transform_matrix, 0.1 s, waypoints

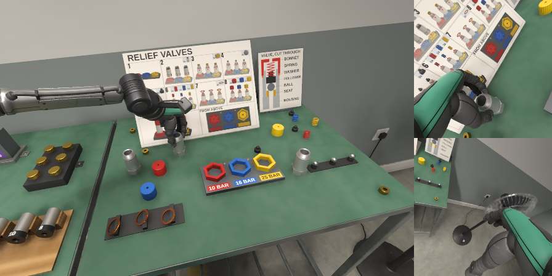R 327 -498 357, 0 1 -100, 100 1 0, 96, tips 15 -12 123, 21 106 124, 4 106 125, -13 107 122, -28 104 102. L 570 273 61, 0 -1 -100, -100 1 0, 30, tips 15 -23 125, 24 -68 126, 7 -68 126, -9 -40 66, -21 -39 60. Base. Head 18 30. Camera 154 28 431, 74 26 -62, 30 -95 -5
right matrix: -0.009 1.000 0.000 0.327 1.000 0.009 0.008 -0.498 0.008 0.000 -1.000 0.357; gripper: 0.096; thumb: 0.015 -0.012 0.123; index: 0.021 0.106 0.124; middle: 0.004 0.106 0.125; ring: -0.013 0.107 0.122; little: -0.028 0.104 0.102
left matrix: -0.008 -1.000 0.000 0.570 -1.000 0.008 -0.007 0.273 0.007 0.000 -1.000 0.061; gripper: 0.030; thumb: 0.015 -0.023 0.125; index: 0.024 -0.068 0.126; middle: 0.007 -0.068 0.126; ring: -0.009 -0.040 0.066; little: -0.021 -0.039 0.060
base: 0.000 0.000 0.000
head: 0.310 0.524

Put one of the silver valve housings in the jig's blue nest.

right matrix: 0.000 1.000 -0.001 0.327 1.000 0.000 -0.001 -0.498 -0.001 -0.001 -1.000 0.357
left matrix: -0.008 -1.000 -0.001 0.569 -1.000 0.008 -0.007 0.273 0.007 0.001 -1.000 0.060; gripper: 0.013; thumb: 0.017 -0.042 0.120; index: 0.023 -0.060 0.124; middle: 0.006 -0.060 0.123; ring: -0.009 -0.040 0.063; little: -0.021 -0.039 0.057
head: 0.299 0.522
